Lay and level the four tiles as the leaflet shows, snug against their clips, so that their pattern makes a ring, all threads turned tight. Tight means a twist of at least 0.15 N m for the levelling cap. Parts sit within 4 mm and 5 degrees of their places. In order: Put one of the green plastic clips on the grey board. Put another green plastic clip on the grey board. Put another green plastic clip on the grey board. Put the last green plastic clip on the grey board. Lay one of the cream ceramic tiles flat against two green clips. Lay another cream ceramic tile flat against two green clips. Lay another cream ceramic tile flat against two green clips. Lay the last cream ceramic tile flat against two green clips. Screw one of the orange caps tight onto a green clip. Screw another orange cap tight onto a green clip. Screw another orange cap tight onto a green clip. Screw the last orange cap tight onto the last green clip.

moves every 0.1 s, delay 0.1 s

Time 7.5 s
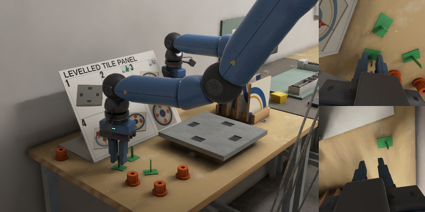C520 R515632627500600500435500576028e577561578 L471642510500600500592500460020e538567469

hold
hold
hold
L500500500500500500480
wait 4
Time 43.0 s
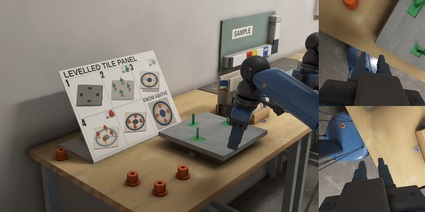C520 R626622568479597489452500588029e685584512 L557623503486598517542491590028e613584433

hold
hold
hold
hold
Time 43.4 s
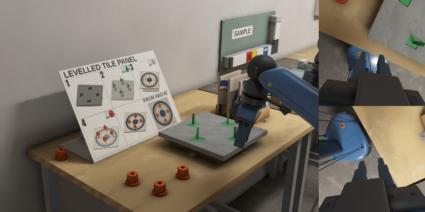C520 R629622568479597489454500589029e686584511 L558623505487598517544490589028e613584433

hold
hold
L505495510500506500500 B500500500
L508491524500512500500
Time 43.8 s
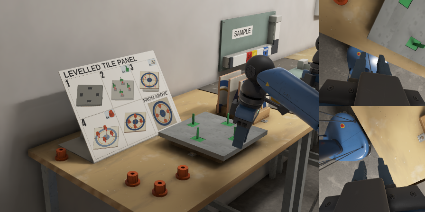C520 R629622568479597489454500589029e686584511 L559623505487598517545490589028e612584434

L512487539499520501500
L516484550499526501500
L519482555500529501500
L521483556500530501500
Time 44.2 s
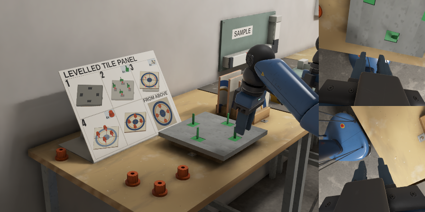C520 R629622568479597489454500589029e686584511 L565617524492598520572492569028e599588447

L522485557500531501500
L521486557500530501500
L520487557501530501500
L519487556501531501500
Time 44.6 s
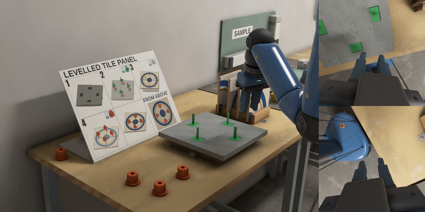C520 R629622568479597489454500589029e686584511 L574610549499598521596494529028e592588470

L519487556502531501500
L520487556502530501503
L521487556502530501500
L521488556503530501500
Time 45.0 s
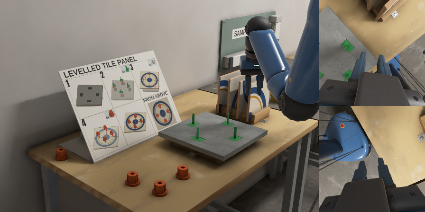C520 R629622568479597489454500589029e686584511 L583605574508597521598496482028e590581494

L520491556503530501500
L519494554503530501503
L515496543503524501500
L509497529503515500500
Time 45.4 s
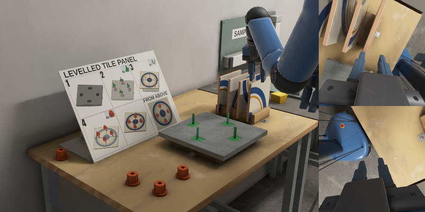C520 R629622568479597489454500589029e686584511 L592601598515597519580499440031e590569513

L504499514502507500500
hold
hold
hold
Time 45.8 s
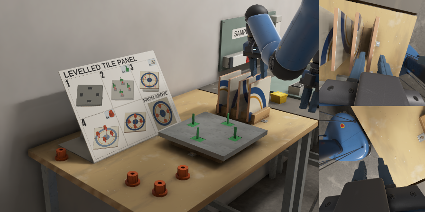C520 R629622568479597489454500589029e686584511 L594601604517597519574500432031e590567516

L500500500500500500500
hold
hold
hold
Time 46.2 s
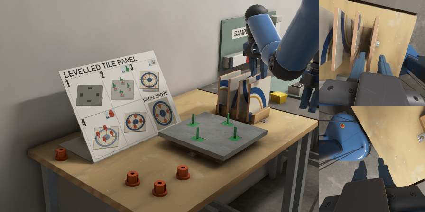C520 R629622568479597489454500589029e686584511 L594601604517597519574500432031e590567516

hold
L499505500500500500496
L499511500500500500490
L498517500
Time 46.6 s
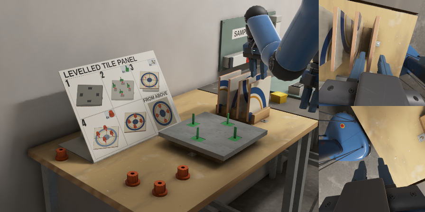C520 R629622568479597489454500589029e686584511 L594603604517597519574500433031e590567516

L498519500500500499489
L499514500
L500507500
hold
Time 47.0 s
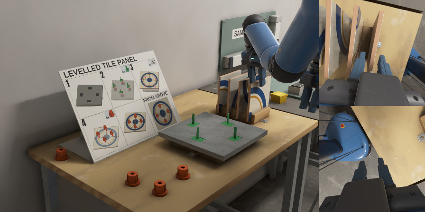C520 R629622568479597489454500589029e686584511 L593609604518597519574499432020e590568515

L500500500
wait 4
L500499500500500500480
hold
hold
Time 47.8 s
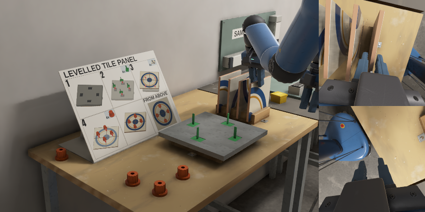C520 R629622568479597489454500589029e686584511 L593609604518597519574500432020e590568515

hold
hold
hold
L500495500
L500485500
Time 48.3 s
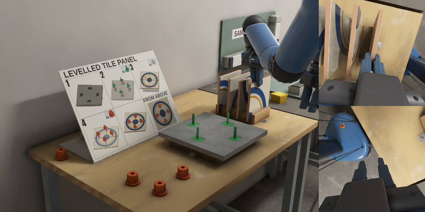C520 R629622568479597489454500589029e686584511 L593609604518597519574499432009e590568515

L500476500
L500473500501501500500
L497479494500498498500
L491491485498492494500
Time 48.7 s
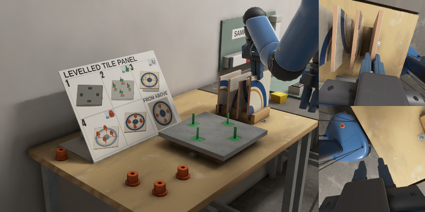C520 R629622568479597489454500589029e686584511 L593600604518597519574499432009e589567516

L481501473497486488500
L473503462496480482500
L468503455495475478500
L466503453496474477500
